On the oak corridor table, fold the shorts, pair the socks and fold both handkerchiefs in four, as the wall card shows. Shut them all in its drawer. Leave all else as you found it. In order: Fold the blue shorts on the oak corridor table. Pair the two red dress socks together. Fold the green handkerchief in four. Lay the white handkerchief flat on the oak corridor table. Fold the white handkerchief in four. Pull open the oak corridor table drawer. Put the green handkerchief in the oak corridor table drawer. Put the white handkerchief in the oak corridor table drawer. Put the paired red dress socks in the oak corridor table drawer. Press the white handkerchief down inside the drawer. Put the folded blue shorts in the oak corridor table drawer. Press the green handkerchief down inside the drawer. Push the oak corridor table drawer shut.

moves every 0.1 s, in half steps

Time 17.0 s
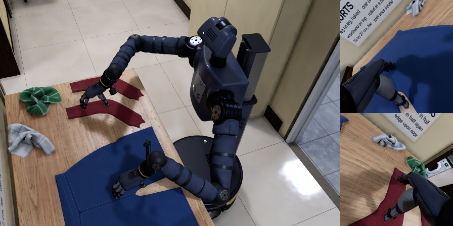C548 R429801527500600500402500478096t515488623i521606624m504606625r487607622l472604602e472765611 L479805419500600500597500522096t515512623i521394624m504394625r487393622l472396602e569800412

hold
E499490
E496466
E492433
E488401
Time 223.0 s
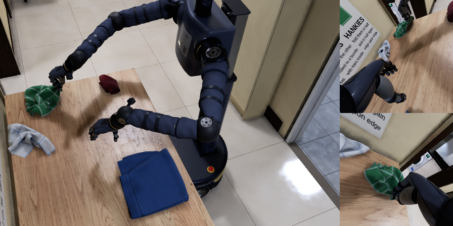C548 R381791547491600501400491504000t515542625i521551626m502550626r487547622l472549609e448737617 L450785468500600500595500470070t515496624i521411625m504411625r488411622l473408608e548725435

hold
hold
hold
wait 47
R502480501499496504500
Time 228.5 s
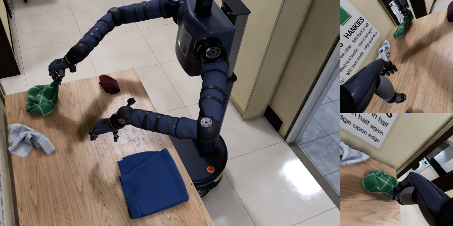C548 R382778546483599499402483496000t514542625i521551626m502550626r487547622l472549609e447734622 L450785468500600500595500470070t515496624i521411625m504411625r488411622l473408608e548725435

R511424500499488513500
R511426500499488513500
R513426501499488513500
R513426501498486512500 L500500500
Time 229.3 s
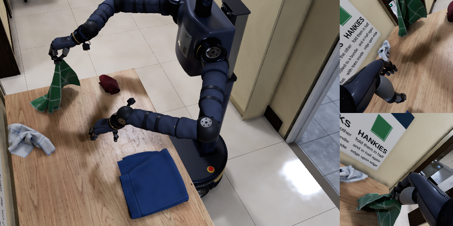C548 R388746545463593490410462477000t514542625i521551626m502549626r487547622l472549609e445722634 L450785468500600500595500470070t515496624i521411625m504411625r488411622l473408608e548725435

R526426495495486517500
R528430494493486517500e502476522
R529432492494484515500e502474522
R531434493496484516500e503478520
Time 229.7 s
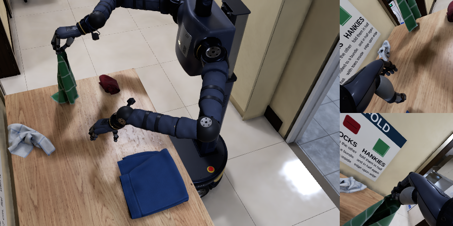C548 R394730544454587482419451469000t514542625i521551626m502549626r487547622l472549609e446717638 L450785468500600500595500470070t515496624i521411625m504411625r488411622l473408608e548725435

R533438493494484515500t505533483e503482520
R536438490492484514500 Le503500499
R540444492493484512500
R545440490493484512500
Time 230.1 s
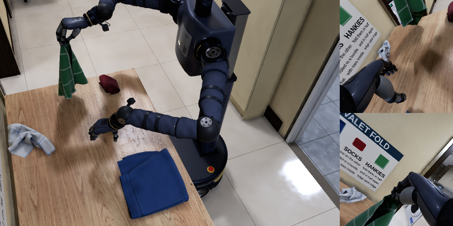C548 R401717541448581473428441463000t514542625i521551626m502550626r487547622l472549609e446713642 L450785468500600500595500470070t515496624i521411625m504411625r488411622l473408608e548725435

R549446491494484510500
R551444490493484512500
R554450489493486512500
R553456491494486510500
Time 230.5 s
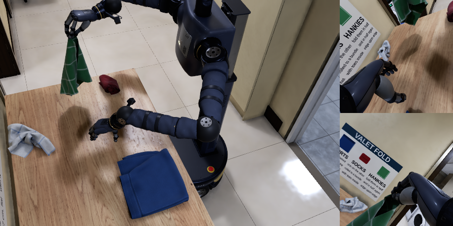C548 R412706538444574463438433459000t514542625i521550626m502550626r487547622l472549609e447710644 L450785468500600500595500470070t515496624i521411625m504411625r488411622l473408608e548725435

R549462491495488509500
R537472493495490507500
R526482495496492505500
R511490498
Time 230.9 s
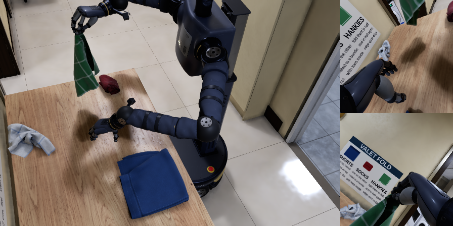C548 R420700537444571457444429457000t514542625i521550626m502550626r487547622l472549609e447709645 L450785468500600500595500470070t515496624i521411625m504411625r488411622l473408608e548725435

hold
R500500500
hold
hold
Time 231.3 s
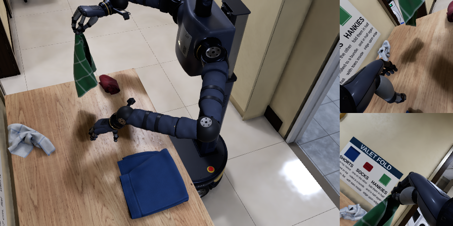C548 R420700537444571457444429457000t514542625i521550626m502550626r487547622l472549609e447709645 L450785468500600500595500470070t515496624i521411625m504411625r488411622l473408608e548725435

hold
hold
hold
hold
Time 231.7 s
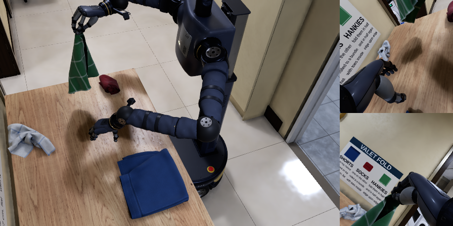C548 R420700537444571457444429457000t514542625i521550626m502550626r487547622l472549609e447709645 L450785468500600500595500470070t515496624i521411625m504411625r488411622l473408608e548725435

hold
hold
hold
hold
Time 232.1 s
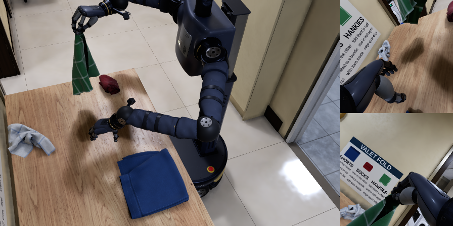C548 R420700537444571457444429457000t514542625i521550626m502550626r487547622l472549609e447709645 L450785468500600500595500470070t515496624i521411625m504411625r488411622l473408608e548725435

hold
hold
hold
hold
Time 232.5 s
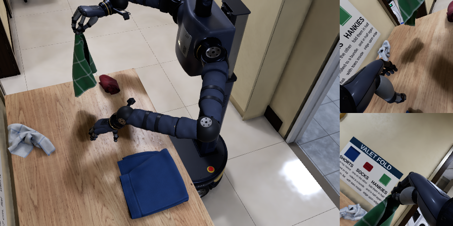C548 R420700537444571457444429457000t514542625i521550626m502550626r487547622l472549609e447709645 L450785468500600500595500470070t515496624i521411625m504411625r488411622l473408608e548725435

hold
hold
hold
hold
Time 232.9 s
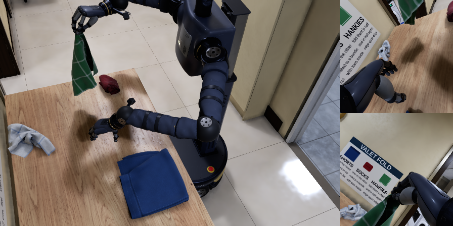C548 R420700537444571457444429457000t514542625i521550626m502550626r487547622l472549609e447709645 L450785468500600500595500470070t515496624i521411625m504411625r488411622l473408608e548725435

hold
hold
hold
hold
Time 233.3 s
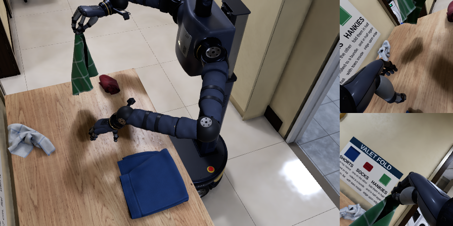C548 R420700537444571457444429457000t514542625i521550626m502550626r487547622l472549609e447709645 L450785468500600500595500470070t515496624i521411625m504411625r488411622l473408608e548725435

hold
hold
hold
hold
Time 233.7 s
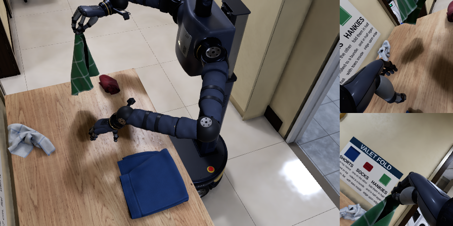C548 R420700537444571457444429457000t514542625i521550626m502550626r487547622l472549609e447709645 L450785468500600500595500470070t515496624i521411625m504411625r488411622l473408608e548725435

hold
hold
hold
hold
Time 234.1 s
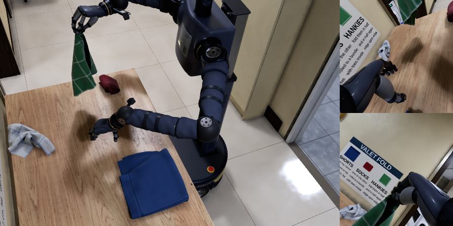C548 R420700537444571457444429457000t514542625i521550626m502550626r487547622l472549609e447709645 L450785468500600500595500470070t515496624i521411625m504411625r488411622l473408608e548725435

hold
hold
hold
hold
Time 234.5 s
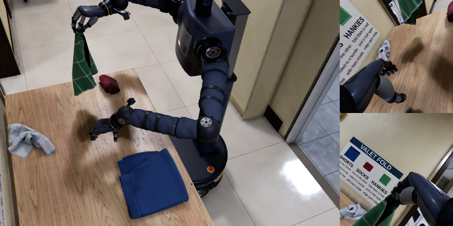C548 R420700537444571457444429457000t514542625i521550626m502550626r487547622l472549609e447709645 L450785468500600500595500470070t515496624i521411625m504411625r488411622l473408608e548725435

hold
hold
hold
hold
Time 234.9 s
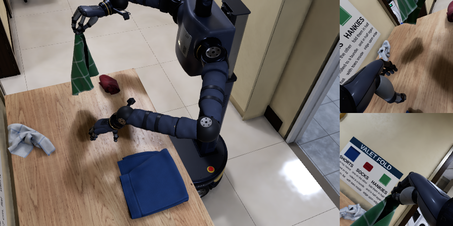C548 R420700537444571457444429457000t514542625i521550626m502550626r487547622l472549609e447709645 L450785468500600500595500470070t515496624i521411625m504411625r488411622l473408608e548725435

hold
hold
hold
hold
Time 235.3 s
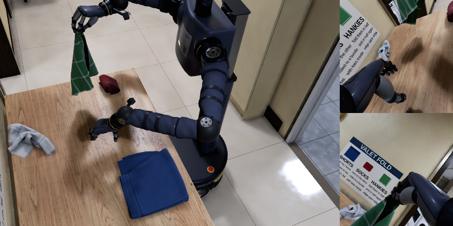C548 R420700537444571457444429457000t514542625i521550626m502550626r487547622l472549609e447709645 L450785468500600500595500470070t515496624i521411625m504411625r488411622l473408608e548725435

hold
hold
hold
hold
